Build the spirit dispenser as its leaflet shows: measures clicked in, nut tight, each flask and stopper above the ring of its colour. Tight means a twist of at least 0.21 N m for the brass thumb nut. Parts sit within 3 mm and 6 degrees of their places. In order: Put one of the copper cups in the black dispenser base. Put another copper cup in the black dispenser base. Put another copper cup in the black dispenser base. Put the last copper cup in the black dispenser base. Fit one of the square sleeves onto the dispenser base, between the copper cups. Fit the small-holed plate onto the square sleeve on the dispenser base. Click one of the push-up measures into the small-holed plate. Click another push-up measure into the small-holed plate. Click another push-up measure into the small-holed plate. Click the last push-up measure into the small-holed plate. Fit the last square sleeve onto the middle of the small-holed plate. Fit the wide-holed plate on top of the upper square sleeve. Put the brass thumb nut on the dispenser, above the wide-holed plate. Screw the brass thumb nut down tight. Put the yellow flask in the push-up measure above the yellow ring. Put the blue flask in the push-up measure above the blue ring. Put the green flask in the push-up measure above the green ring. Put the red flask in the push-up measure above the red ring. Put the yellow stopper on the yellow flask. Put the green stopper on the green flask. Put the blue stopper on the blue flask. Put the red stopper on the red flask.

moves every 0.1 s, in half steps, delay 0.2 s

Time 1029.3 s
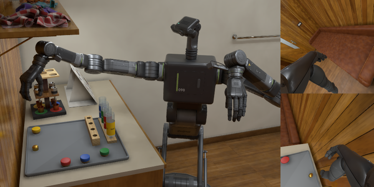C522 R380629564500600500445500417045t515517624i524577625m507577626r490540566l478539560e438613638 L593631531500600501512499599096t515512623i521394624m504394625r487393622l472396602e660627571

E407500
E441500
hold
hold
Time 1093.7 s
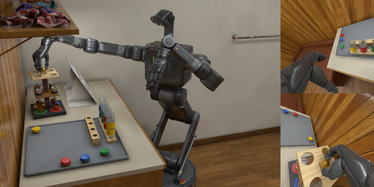C522 R351637688500600499459499409035t514522624i523572625m506572625r490540566l479539559e415617757 L518631609500600501550499587096t515512623i521394624m504394625r487393622l472396602e595627620

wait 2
R502496501500502500500t501505500i500496500m500495500
R502496501
R503496499500504500500t500505500i500496500m500495500
Rt500505500i500496500m500495500
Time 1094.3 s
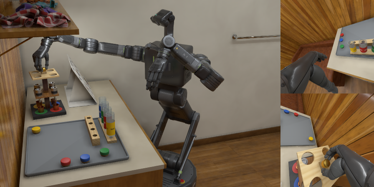C522 R351637689500600500459500409033t515523624i523571625m506571625r490540566l479539559e415617757 L518631609500600500550499587096t515512623i521394624m504394625r487393622l472396602e595627620

R503496499500504500500t500499500i500496500m500495500
Ri500496501m500499500
R502498501500502500500t501506499i500499500m500498499
R504498502500506500500t501516497i499497499m500495498r500500498l500500499
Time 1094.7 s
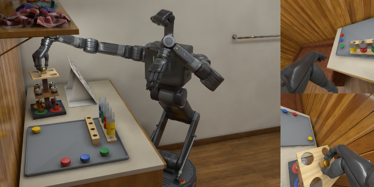C522 R351637688500600500457500410025t515526625i524566625m506566626r490540566l479539559e415617757 L518631609500600500550500587096t515512623i521394624m504394625r487393622l472396602e595627620

R504498502500520500500t502523493i499494497m499491496r500500497l501500497
R504498502502540501500t502521494i499493498
R502498501502568501500i499491497m500490496r500500497l501501497
R503496499500592500500t502520494m500489496r500500497
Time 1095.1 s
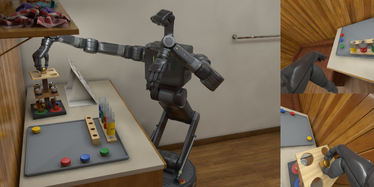C522 R351637689500600500452500413022t514527625i523565625m506565625r490540564l479539558e415617758 L518631609500600500550499587096t515512623i521394624m504394625r487393622l472396602e595627620

R502498501499606502500t502521493i499490497l500500498e501488494
R502498501499612502500t502523493r500500497l500500498
R502496501500612500500i498490497l500500498
R502496501500614500500r500501497l500501498e508474413
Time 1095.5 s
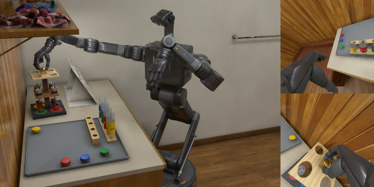C522 R351637689500600500412500452022t515528624i524565625m506565625r490540561l479540555e415617760 L518631609500600501550499587096t515512623i521394624m504394625r487393622l472396602e595627620

R502496501502614501500
R502496501502612501500
R504496502500590500500r499501499l500501499
R504496502500564500500
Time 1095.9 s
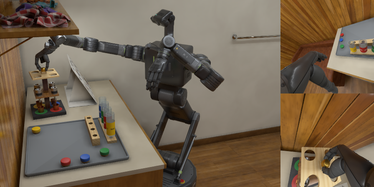C522 R351637688500600499404500527022t514528625i524564625m506564625r490541558l479540552e417612746 L518631609500600501550499587096t515512623i521394624m504394625r487393622l472396602e595627620

R504496505500536500500
Rt504523493r500501499
hold
hold
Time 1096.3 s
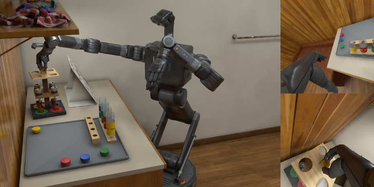C522 R351637688500600500428500569022t514528625i524564625m506565625r490541557l478541551e422610728 L518631609500600501550499587096t515512623i521394624m504394625r487393622l472396602e595627620

R504496502t501513497i499495499m500494498
R504496500500498500500t499501500i500499500m500499500
Rt499499500i500501500m500501500
R504498500500494500500t499499500i500501500m500502500
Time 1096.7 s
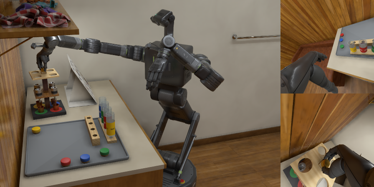C522 R351637688500600500428500570022t515527625i524564625m506564625r490542556l478541551e422610727 L518631609500600500550500587096t515512623i521394624m504394625r487393622l472396602e595627620

R506498501500478500500t500499500i500502500m500502500
R506498501500458500500t500498500i500502500m500503500e477502565
R504496502500430500500t500495499i500506499m500505499r500499502l500499502
R504496502500404500500t500496500i500505500r500498506l500499503
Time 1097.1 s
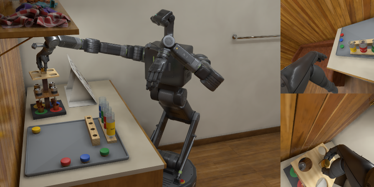C522 R351637688500600500424500565026t514525625i524567625m506567626r490542556l478541551e421610730 L518631609500600501550499587096t515512623i521394624m504394625r487393622l472396602e595627620

R504496502498390499500t501498500i500503500m500502500
R504498502498386499500t501500500l501499505
R504498502500386500500i500499500r500500502
R502496501500386500500r500500502l501499504e500514555
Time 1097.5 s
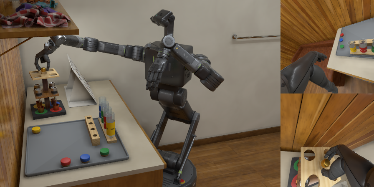C522 R352637689500600500401500511036t514521625i524572625m506572625r490540561l478540554e416613750 L518631609500600501550500587096t515512623i521394624m504394625r487393622l472396602e595627620

R503494499498390499500r500500502l500500502
R502494501497394501500r500500502
R502496501497412501500r500500502l500500501
R502496501497436501500
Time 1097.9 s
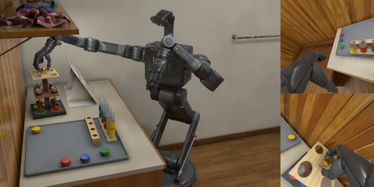C522 R352637689500600501421501438034t515522625i524571625m506571625r490540564l479539559e415616761 L518631609500600501550499587096t515512623i521394624m504394625r487393622l472396602e595627620

R503496499498464499500
hold
R504496502500498500500
hold
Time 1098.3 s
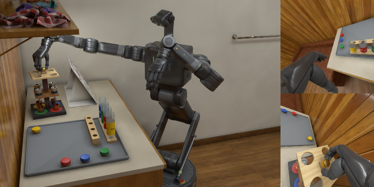C522 R351637689500600500458500409034t515522625i524571625m506571625r490540566l479539560e415617757 L518631609500600501550499587096t515512623i521394624m504394625r487393622l472396602e595627619

hold
R503498499t500506500i500496500m500495500
R501498498500502500500
Ri500495500m500495500
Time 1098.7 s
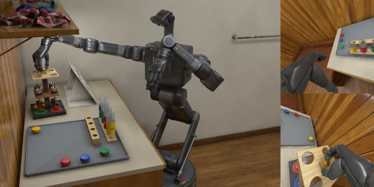C522 R352637689500600500459500409034t515522625i524571625m506571625r490540566l479539560e415617757 L518631609500600500550500587096t515512623i521394624m504394625r487393622l472396602e595627620

R503496499500504500500t500500499i500495500m500495500
Ri500495500m500494500
R504496502499504502500i500495500m500500499
R504496502t500507499i499499499m500498498
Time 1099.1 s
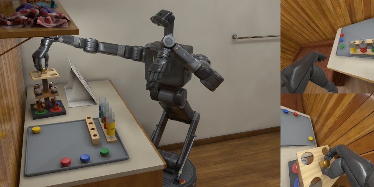C522 R351637688500600500458500409026t515525625i524566625m506566626r490540566l479539560e415617756 L518631609500600500550500587096t515512623i521394624m504394625r487393622l472396602e595627619

R504496502500506500500t501516497i499496498m500494497r500501498l500500498
R504496502500520500500t502521495i498493498m500490497r500500497l501500497
R504496502500540500500t501516496i499494498m500492497r500500497
R502496501500568500500t501514496r500500497l501501497
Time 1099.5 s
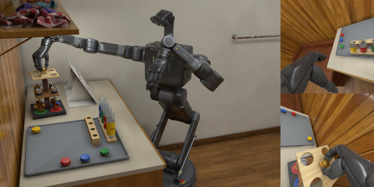C522 R351637688500600500455500411024t515526624i524565625m506565625r490540565l478539559e415617757 L518631609500600501550499587096t515512623i521394624m504394625r487393622l472396602e595627619

R502498501502592501500i499493498r500500497
R504498502502606501500t501515496m499491497r500500497l500500498e502486492
R504496502500610500500t502518495i499492498m499490497r500500497l500500498
R502496501500612500500t502519494i499491497m499489496l500500498
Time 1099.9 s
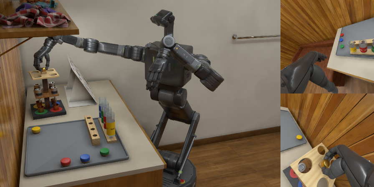C522 R351637688500600500423500437023t515527624i524564625m507565625r490540561l479540555e415617761 L518631609500600500550499587096t515512623i521394624m504394625r487393622l472396602e595627620

R502498501500612500500t502520494i498490497r500501497l500501498
R504496502500612500500l500501498e517472400
R504496502500610500500
R504496502502592501500
